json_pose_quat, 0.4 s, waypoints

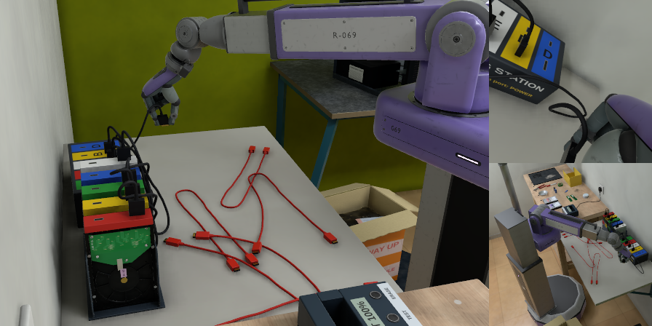R 342 -572 112, -18 1 -98, 74 -66 -14, 2, tips 15 32 122, 15 65 123, 7 32 69, -8 29 63, -17 31 56. Base. Camera 912 569 604, -52 -74 -43, -82 57 2
{"arm": {"position": [0.342, -0.572, 0.112], "rotation": [0.042, -0.907, -0.410, 0.083], "gripper": 0.002, "thumb": [0.015, 0.032, 0.122], "index": [0.015, 0.065, 0.123], "middle": [0.007, 0.032, 0.069], "ring": [-0.008, 0.029, 0.063], "little": [-0.017, 0.031, 0.056]}, "base": [0.000, 0.000, 0.000]}

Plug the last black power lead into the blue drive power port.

{"arm": {"position": [0.261, -0.584, 0.085], "rotation": [0.028, -0.948, -0.205, 0.241], "gripper": 0.000, "thumb": [0.018, 0.051, 0.115], "index": [0.018, 0.045, 0.117], "middle": [0.007, 0.032, 0.070], "ring": [-0.008, 0.029, 0.062]}}
